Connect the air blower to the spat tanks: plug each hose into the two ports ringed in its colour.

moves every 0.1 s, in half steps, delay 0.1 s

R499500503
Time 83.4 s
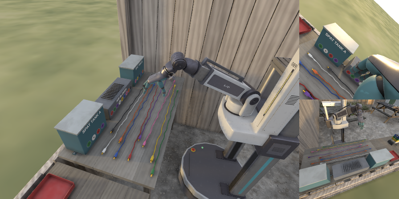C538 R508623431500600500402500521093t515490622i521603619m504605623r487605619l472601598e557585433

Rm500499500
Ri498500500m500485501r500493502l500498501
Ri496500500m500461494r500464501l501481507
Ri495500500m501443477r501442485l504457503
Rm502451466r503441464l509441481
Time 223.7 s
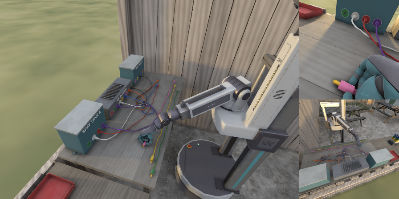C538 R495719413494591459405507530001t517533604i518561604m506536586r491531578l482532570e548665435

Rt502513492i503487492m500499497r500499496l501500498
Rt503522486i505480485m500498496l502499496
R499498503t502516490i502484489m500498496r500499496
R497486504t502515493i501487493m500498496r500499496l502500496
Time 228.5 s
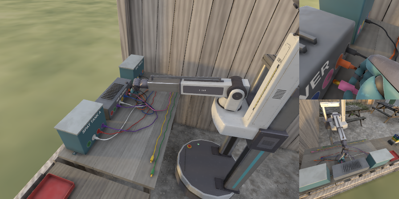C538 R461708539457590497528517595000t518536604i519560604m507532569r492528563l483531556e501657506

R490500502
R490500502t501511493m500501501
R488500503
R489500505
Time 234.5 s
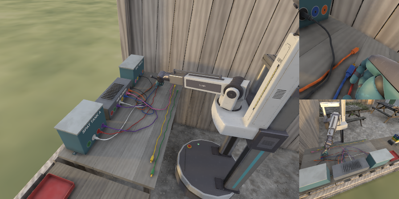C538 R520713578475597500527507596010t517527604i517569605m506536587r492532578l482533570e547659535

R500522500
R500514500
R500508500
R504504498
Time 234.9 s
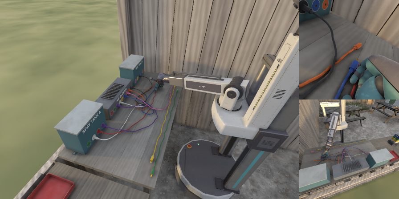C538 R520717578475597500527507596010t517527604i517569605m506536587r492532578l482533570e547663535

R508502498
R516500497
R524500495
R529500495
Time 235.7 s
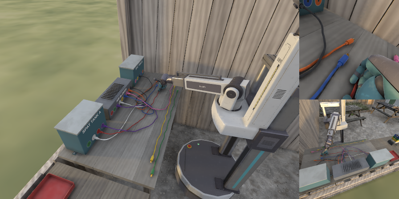C538 R528718577475597500527507596010t517527604i517569605m506536587r492532578l482533570e555663533

hold
hold
hold
hold
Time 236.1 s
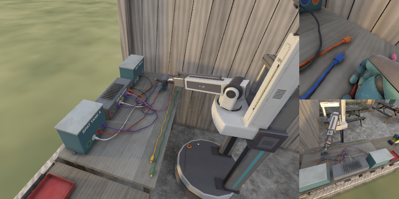C538 R530718576475597500527507596011t517527604i517569605m506536587r492532578l482533570e557663533

Rt501500501
R498498501
R496488502500504500500
R495474503501508502500
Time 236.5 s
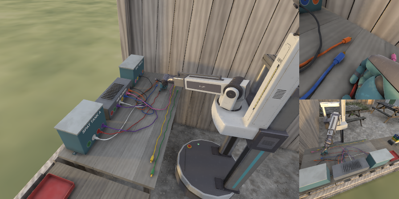C538 R530718576475597500527507596011t518527604i517569605m506536587r492532578l482533570e557663533

R494472501501520502500
R494480501502536504500
R494484501503548505500
R496484500503556505500
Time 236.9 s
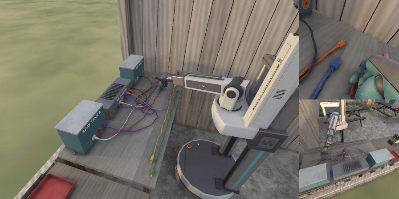C538 R529713577473596505541507591011t518527605i517569605m506536587r492532578l482533570e553659532

R498484501503560505500
R498484501504560505500
R501484502504560503500
R503486501504562503500
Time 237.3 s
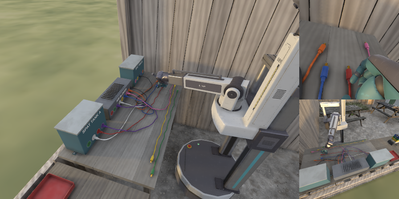C538 R529709577474595518574507567011t518527605i517569605m506536587r492532578l482533570e543657532

R505488502505562502500
R508490503507560501500
R509492505505560502500
R511494504505560502500
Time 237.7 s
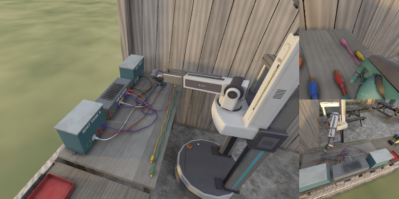C538 R531706578483593532595507529011t518527605i517569605m506536587r492532578l482533570e533655536

R513498505504554500500
R511502504504548498500
R506508504504536498500
R503510501504526498500
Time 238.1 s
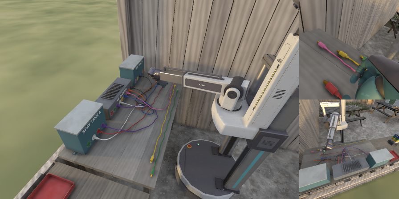C538 R534705579497592540599507490011t518527605i517569605m506536587r492532578l482533570e527656543

R501508502502514499500
hold
hold
hold
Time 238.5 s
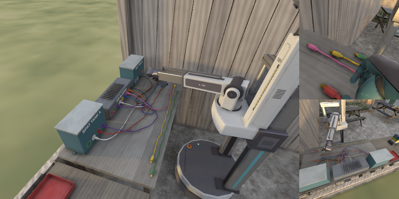C538 R535707579503591541597507478011t518527605i517569605m506536587r492532578l482533570e525657546

R502508513500502500500
R505516524500506500500
R506528531498512501500
R505538529498514501500
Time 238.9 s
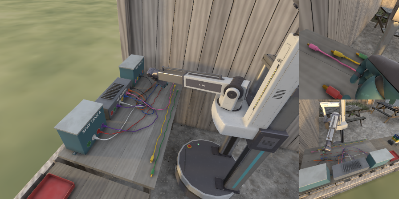C538 R535708582504591541597507476011t518527605i517569605m506536587r492532578l482533570e525659549

R503542521500510500500
R503536512
R500526504
R499518503
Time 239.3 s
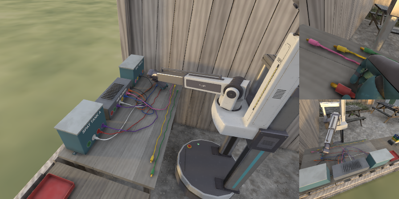C538 R536716586506591541595507469011t518527605i517569605m506536587r492532578l482533570e524666555

hold
Rt500500499
Ri500500501
hold
Rt500501500i500499501
R498504501t499505500i500496500
hold
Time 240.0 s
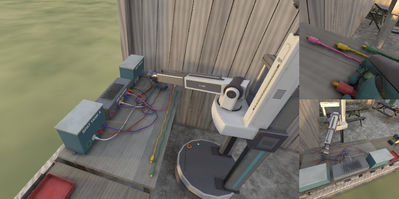C538 R537718586506591541595507469009t518528604i518567605m506536587r492532578l482533570e524667556

Rt500504500i500496500
Ri500496500
Ri500496500
Rt500502500i500496500
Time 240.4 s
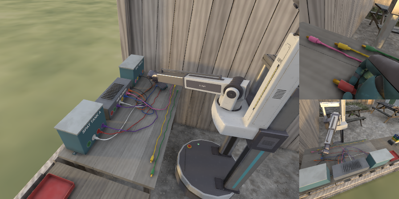C538 R537718586506591541595507470002t517533604i518562604m506536587r492532578l482533570e524667556

Rt501503498i501496498m500500499
Rt502513492i503488492m500499496r500499496l501499498
Rt503522486i505481485m500498496l501499496
R499498498t502516491i502485490m500498496r500499496l502499496
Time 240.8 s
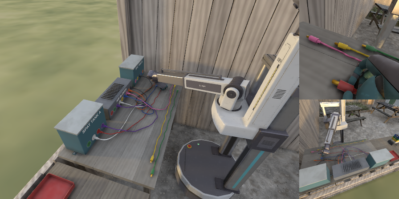C538 R536718586506591541595507470000t518534603i522559603m506536584r492531576l482532569e524668556

R499486498t501514493i500488493m500498496r500499496l502500496
R497470499t501512494i502490495m500498496r500499496l502500496
R496450495500494500500m500499496r500499496l501499496
R491430491500486500500i501488493m500499496r500499496l500499496
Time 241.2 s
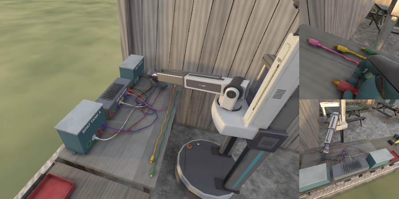C538 R536714586506591540595507470000t518535604i521560604m507533579r492530572l484532563e524665555

R488408484501472502500m500499496r500499496l500499496
R483392479501462502500t502513492i499487492m500499496r500499496
R478382473499452503500t503516489i498485490m500499496r500499496l500500498
R474382468499448503500t504518487i501483488m500500496r500500496l500501498
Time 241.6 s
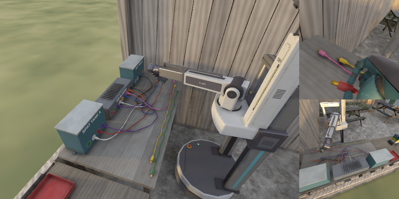C538 R533694582496591541599509491000t517535604i520559604m507532574r492529568l483530559e526649547

R467386458499444503500t503520485i504481486
R460392448499442503500t503522484i505479484m500501498r500500497
R449406435499442503500t503524481i506477481m500500498
R440424424499442503500
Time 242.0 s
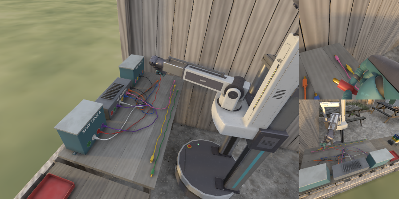C538 R527674574480592535596511526000t519536604i519559604m507532571r492529565l483531556e531628532

R430446414499440503500i506478482
R426466409497440504500
R423482404497442504500
R421494403496444502500
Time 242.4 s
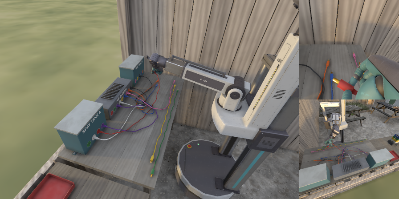C538 R511661554465591520573513567000t519536604i519559604m507532570r492528564l483531556e532617514

R420500401496444502500
R421502403495448503500
R420502401495452503500
R420502401496460502500
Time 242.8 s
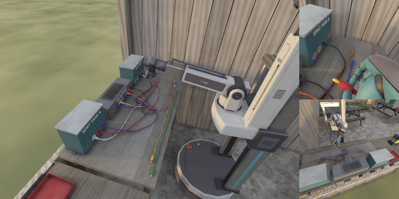C538 R495660533460591504543515589000t519536604i519559604m507532570r492528564l483531556e529616498

R420502401498474501500
R419502399
R419502399t502523482i505479483
R420504401i505478483
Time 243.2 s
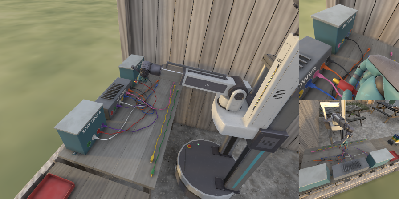C538 R478660511460591497528516595000t519536604i519559604m507532570r492528564l483531556e519616483

R421514403t502521484i505480485
R423528404
R429546410t502518487i504482488r499500498l501500500
R435564418t502519486i504482487
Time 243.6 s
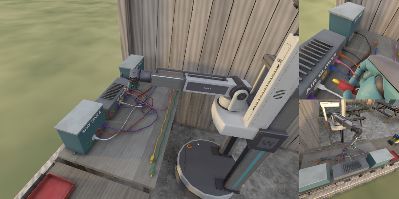C538 R462664490460591497529516594000t518536604i519559604m507532570r492528564l483531556e503618466

R446586433t502521484i505480485
R454600444t503523482i506478482
R462610456t503524481i506477481
R463614464t503524480
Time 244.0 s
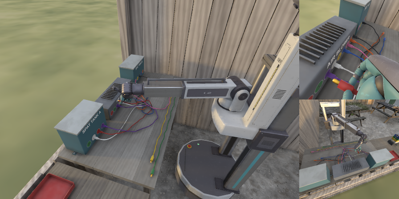C538 R450683476460591497529516595000t518536604i519559604m507532570r492528564l483531556e491632453

R467602476l500500501
R469584486
R471564496
R477544502498500501500
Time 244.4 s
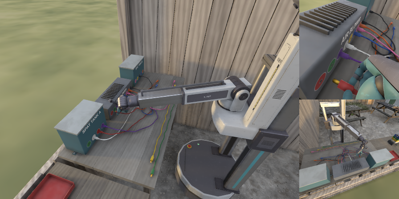C538 R443703471460591497529516595000t518536604i519559604m507532570r492528564l482531556e484651447

R486522504
Rt502521484i505480485l501500500
R501498502t502517488i504483489m500500499r500500498l501500499
Rt501512491i503487492
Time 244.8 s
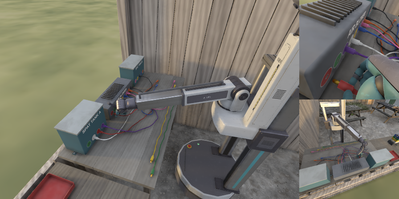C538 R441708472459591497528516594000t518536604i519559604m507532570r492528563l483531556e481656448

Rt501511492i502488493
Rl501500501
hold
R502498504
